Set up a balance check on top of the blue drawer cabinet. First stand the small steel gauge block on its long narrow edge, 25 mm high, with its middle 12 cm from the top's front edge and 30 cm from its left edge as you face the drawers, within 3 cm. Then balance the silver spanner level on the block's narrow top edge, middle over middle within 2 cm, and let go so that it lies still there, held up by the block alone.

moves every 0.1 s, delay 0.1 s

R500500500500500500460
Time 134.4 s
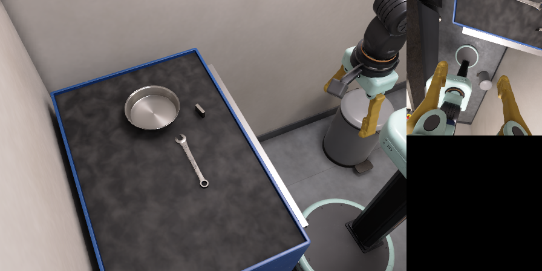C556 R565647365500600500459500591100e606616376

R495504504501503500460
R487511510502508501460
R479518516504512502500
R472523521505515503460
R467526525506517505471
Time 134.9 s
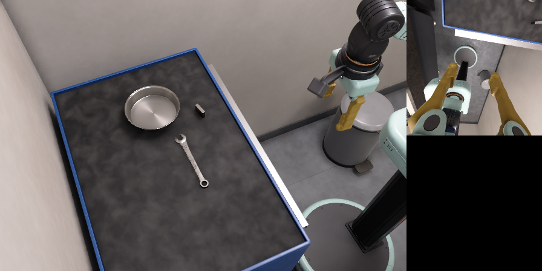C556 R557654371499600505475495597060e602619377

R465528527507517506500
R464529527507516507500
R463529527507516508500
R463529527507515510500
R462529527507514511500
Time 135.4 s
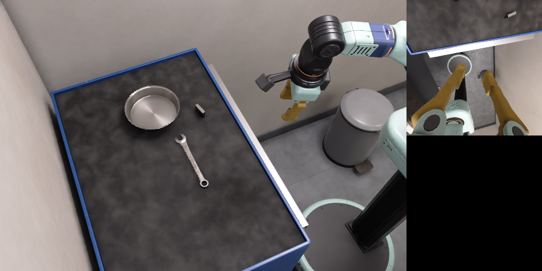C556 R538670385490598518505483598036e593626379

R462529528506512512500
R462529528506511513500
R462529528506511514500
R462529527506510515500
R462528527506509516500
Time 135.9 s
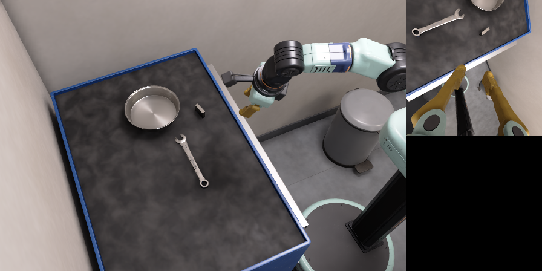C556 R518686400475592531531477592036e584637382

R462528527506508517500
R462528526505507518500
R463528524503505519500
R465526522502504520500
R469523520501502520500
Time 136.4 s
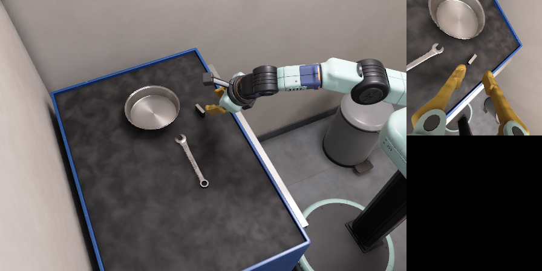C556 R500702413453578541548484586036e578652386

R475519515498500519500
R483514510495498517500
R490509504496498511500
R496503501498498505500
hold
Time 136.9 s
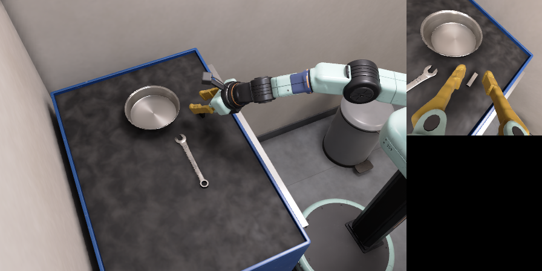C556 R492708418436567537549500587036e578654389

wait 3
R500500500
hold
hold
R501508500
R502516501
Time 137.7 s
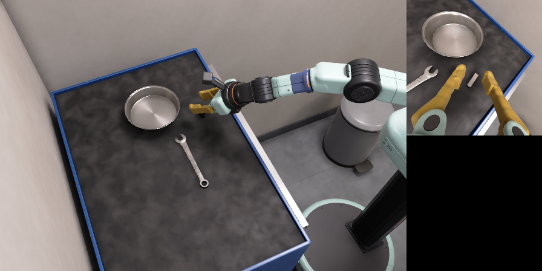C556 R492710417435567536549500587036e578654390

R501519501499501500500
R500517500
R500513500500500500500
R500509500
R501505500
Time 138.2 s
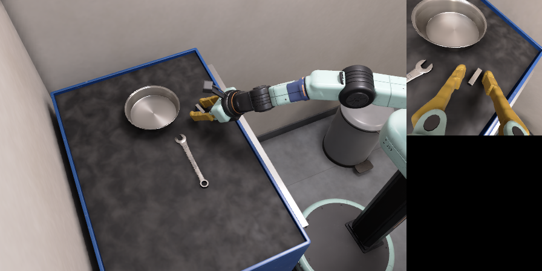C556 R492717418435567536549500587036e577659390

hold
hold
R500499500500500500470
hold
R500500500
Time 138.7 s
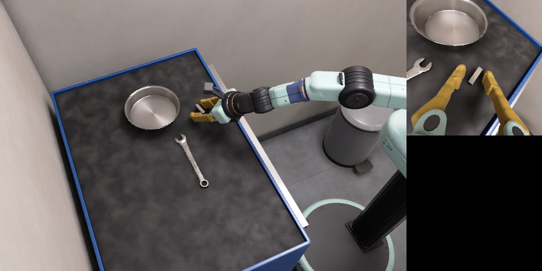C556 R492718418435567536549500587036e577659390

hold
hold
hold
R500499500
R500494500
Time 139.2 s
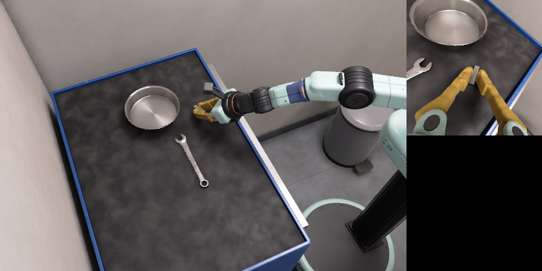C556 R492718418435567536549500587008e577659390

R500488500500500500497
R500486500
R501489500
R500493500
hold
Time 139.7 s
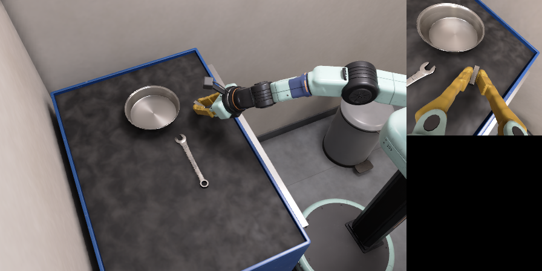C556 R492712418435567536549500587008e578655390

hold
hold
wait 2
R503499490500495496500
R505499480501490492500
R507499474501487490500
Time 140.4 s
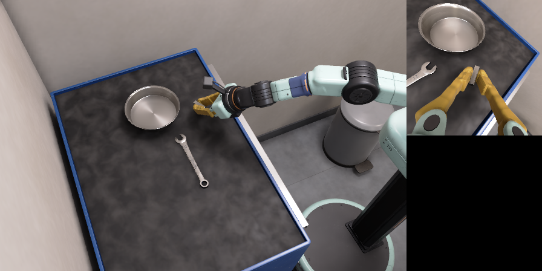C556 R493712414437570532543497590008e578653389

R507499473500485490500
R507499473499484490500
R507500474498484491500
R507500474497483493500
R506500475497482494500
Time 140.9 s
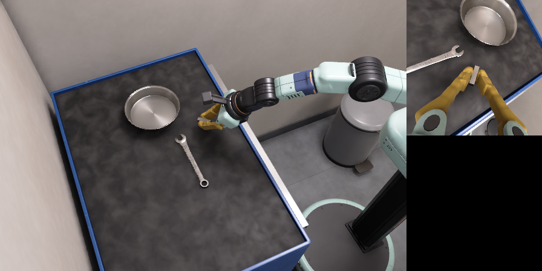C556 R497712400442581514515493599008e579648387

R506499477496481495500
R505500479495481497500
R505500481495482499500
R505500483495482500500
R504500484494482502500
